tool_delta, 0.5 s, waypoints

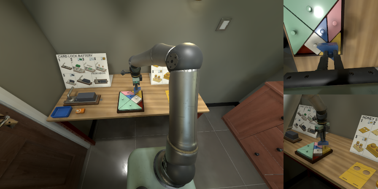R -43 535 540, 0 100 1, -11 -1 99, 14. Camera 651, 0 75 66, 100 0 0

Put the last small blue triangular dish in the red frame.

R480408508501500421486
